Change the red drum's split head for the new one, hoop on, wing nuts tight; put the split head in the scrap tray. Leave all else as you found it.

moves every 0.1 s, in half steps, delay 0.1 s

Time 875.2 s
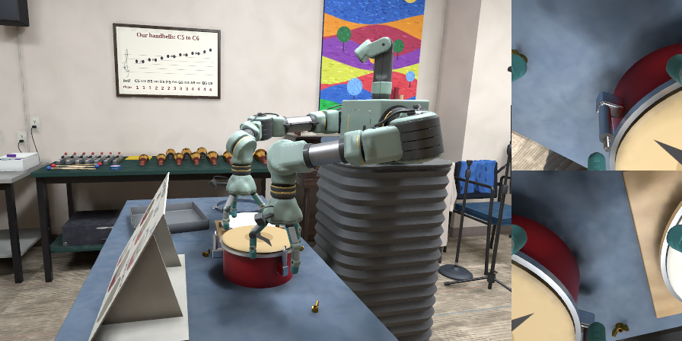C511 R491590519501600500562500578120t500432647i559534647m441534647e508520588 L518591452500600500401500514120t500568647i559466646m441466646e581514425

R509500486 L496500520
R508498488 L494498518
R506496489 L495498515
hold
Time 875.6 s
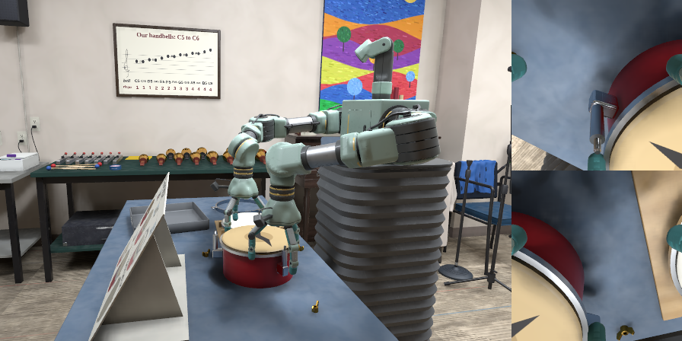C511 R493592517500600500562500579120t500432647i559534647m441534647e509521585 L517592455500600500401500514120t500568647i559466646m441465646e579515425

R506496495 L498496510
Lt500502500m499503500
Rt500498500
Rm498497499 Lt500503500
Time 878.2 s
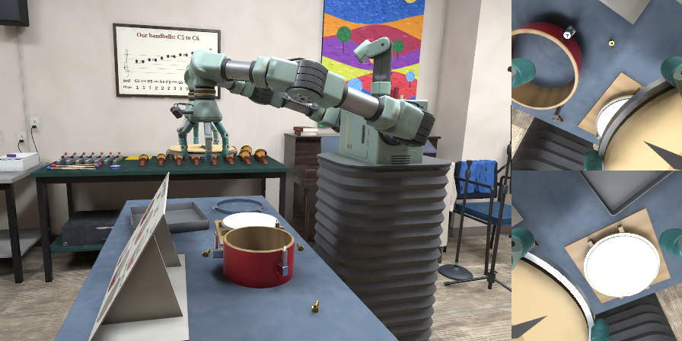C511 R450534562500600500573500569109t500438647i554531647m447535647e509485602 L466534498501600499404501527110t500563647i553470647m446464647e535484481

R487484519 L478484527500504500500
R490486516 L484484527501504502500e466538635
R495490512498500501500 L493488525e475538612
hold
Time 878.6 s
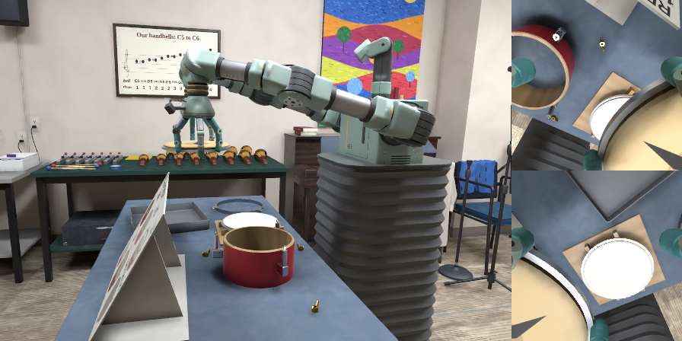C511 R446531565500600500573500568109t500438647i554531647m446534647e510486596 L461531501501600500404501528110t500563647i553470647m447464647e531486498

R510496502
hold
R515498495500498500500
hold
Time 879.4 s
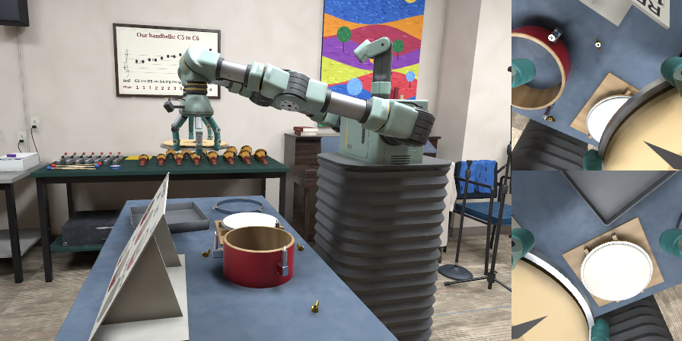C511 R445531566500600500574500568109t500438647i554531647m447535647e510487593 L460531503500600499404500528110t500563647i553470647m447464647e529489506

B499498501
B497493504
B495488507
B494483509
B492478511
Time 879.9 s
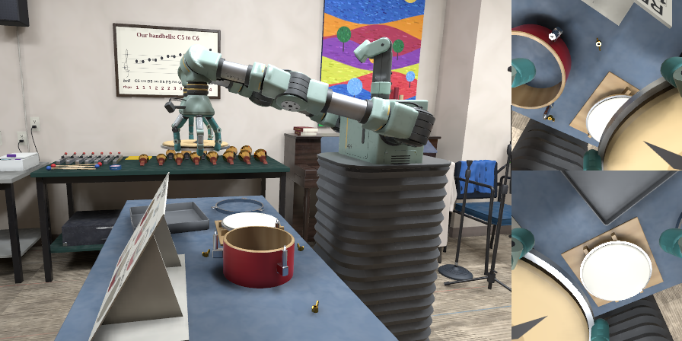C511 R446531566500600501573500568109t500438647i554531647m447535647e510487594 L461531503500600500404500527110t500563647i553470647m447464647e530489508

B490472514
R515500502 B488468517
B486464519
B485459521
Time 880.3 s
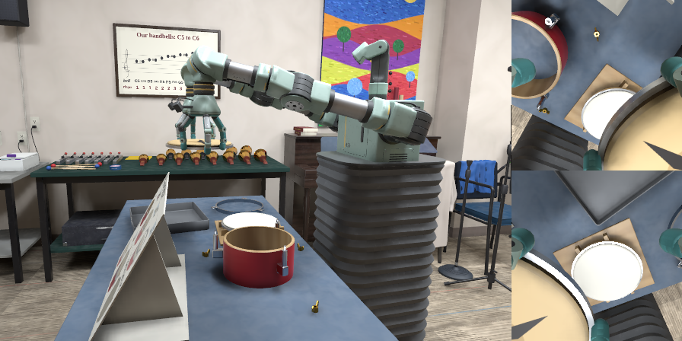C511 R447531572500600500570500571109t500438647i554531647m447535647e511486602 L465531509500600499403500524110t500563647i553470647m447464647e534489516

L515498511 B484455523
B482451525
B481447527
B480443529
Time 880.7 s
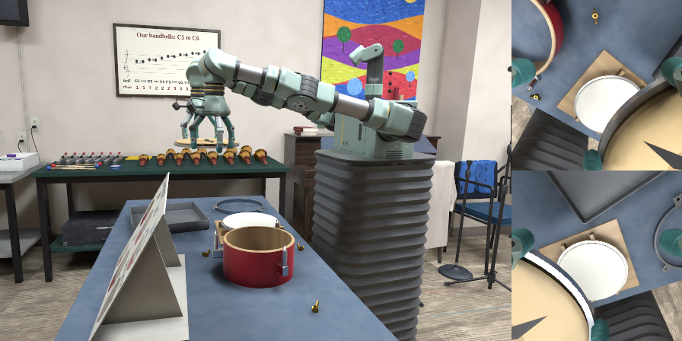C511 R450531580500600500565500576109t500438647i554531647m447535647e511486615 L472531518500600500402500517110t500563647i553470647m447464647e540489530

B479440531
B478437532
B477435533
B476433535
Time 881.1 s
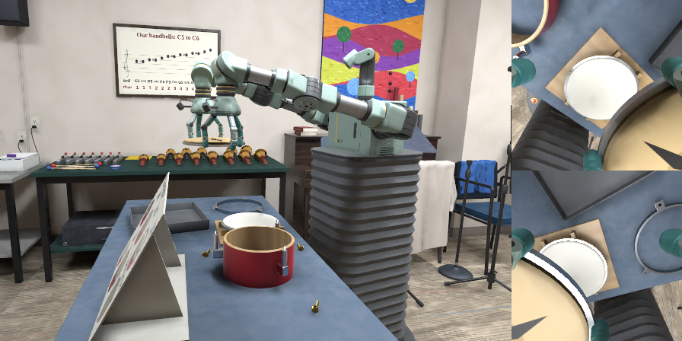C511 R452531591500600500558500581109t500438647i554531647m447535647e510486632 L479531532500600500400500509110t500563647i553470647m447464647e546489549

B476431536
B475429536
R511500501 B475428537
B474427538
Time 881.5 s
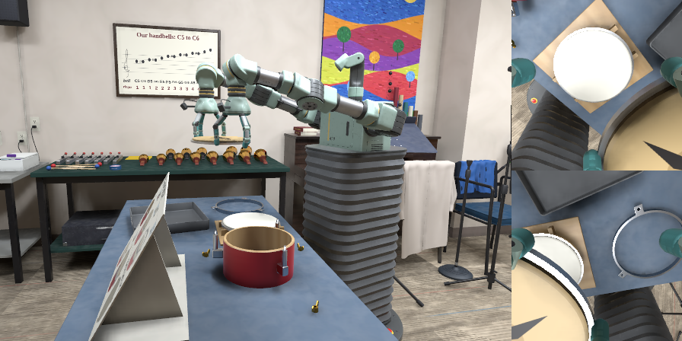C511 R454531605500600500550500587109t500438647i554531647m447535647e506486651 L487531548500600500400500498110t500563647i553470647m447464647e551489573

B474426538
B474426537
B475427537
B475428537
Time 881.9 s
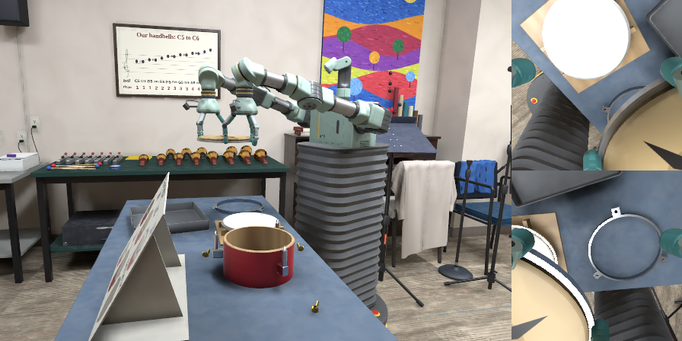C511 R453531619500600500540500592109t500438647i554531647m447535647e501487670 L492531567500600499401500487110t500563647i553470647m447464647e554489598

B475429537
B476430536
B476432535
B477434534
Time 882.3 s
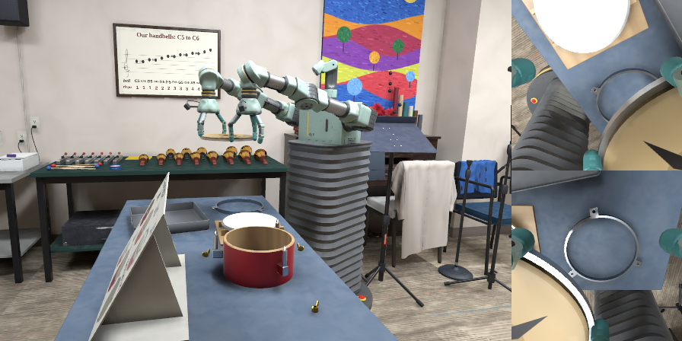C511 R452531633500600500530500595109t500438647i554531647m447535647e494487688 L496531585500600499403500477110t500563647i553470647m447464647e554489622

B477436533
B478439531
B479442530
B481445528
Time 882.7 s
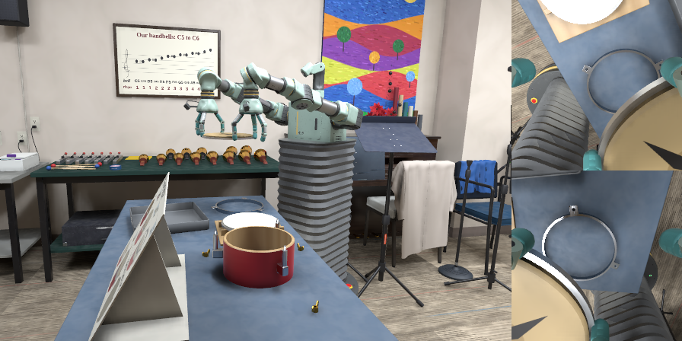C511 R449531645500600500520500598109t500438647i554531647m447535647e486487704 L498531602500600499405500467110t500563647i553470647m447464647e552489645

B482449526
B483453524
B485458522
L506498510 B486462520
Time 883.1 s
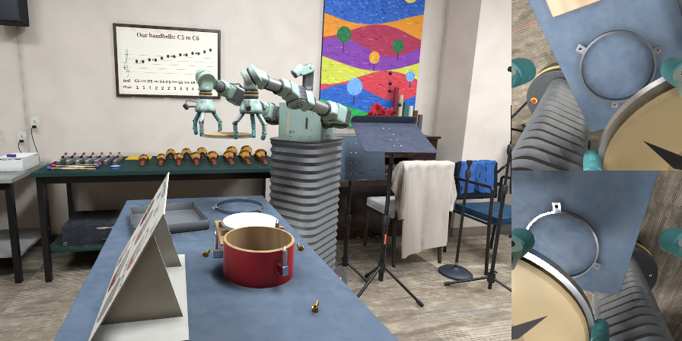C511 R445531655500600500513500599109t500438647i554531647m447535647e478487716 L497531615500600499408500460110t500563647i553470647m447464647e549489662

B488466518
B489471515
B491476512
B493481510
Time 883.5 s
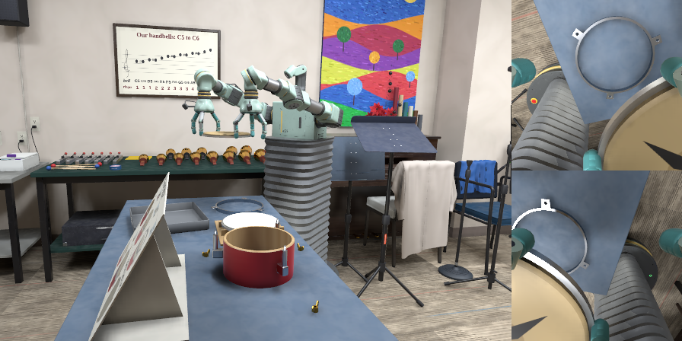C511 R443531661500600500508500600109t500438647i554531647m447535647e472487724 L497531624500600499411500455110t500563647i553470647m447464647e546489674

B495486508
B496491505
hold
B501496502
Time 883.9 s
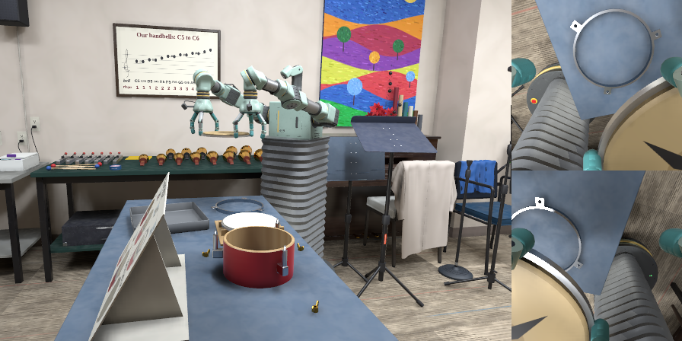C511 R442531664500600500505500600109t500438647i554531647m447535647e470487727 L497531628500600499412500453110t500563647i553470647m447464647e544489679

B503493505
B506486509
B509480513
L494498518500502500500 B511474517
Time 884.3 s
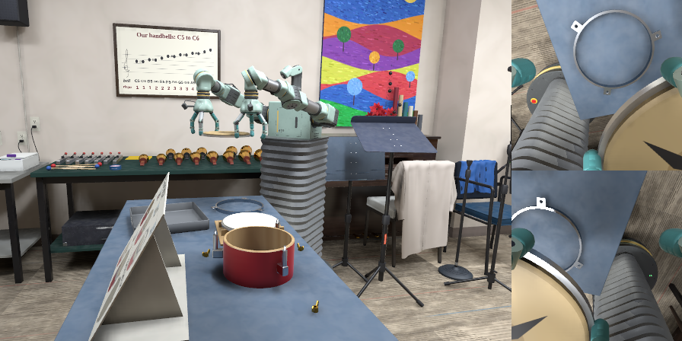C511 R442531662499600500504500600109t500438647i554531647m447535647e467487727 L497531627500600500412500452110t500563647i553470647m447464647e543489679

B513469521
B516463525
B519458528
B521454531
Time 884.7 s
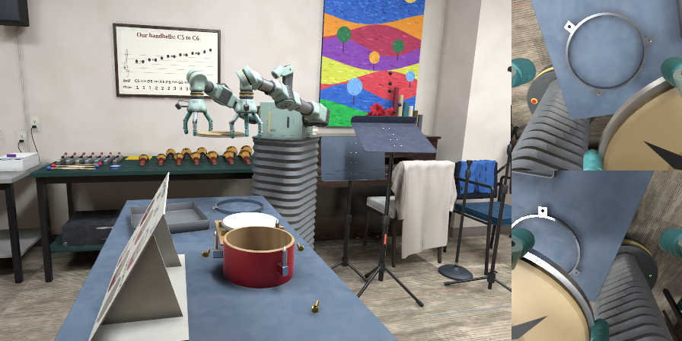C511 R434531658500600500498500600109t500438647i554531647m447535647e457487724 L492531626500600499415500447110t500563647i553470647m447464647e535489680

B522450534
B524445537
B526441540
B528438542
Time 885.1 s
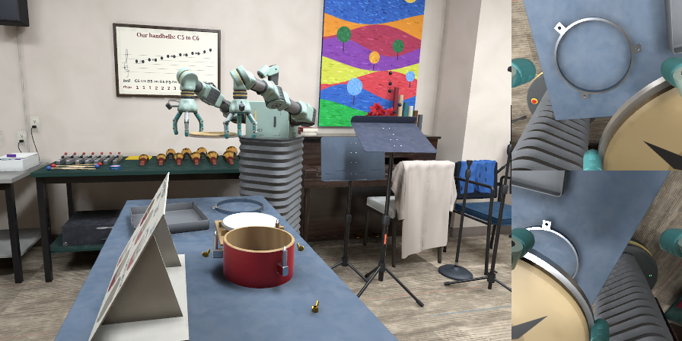C511 R425531649499600500488500599109t500438647i554531647m447535647e441487717 L485531623500600499421500439110t500563647i553470647m447464647e523489681

B529436543
B530434544
B531432546
B532431547
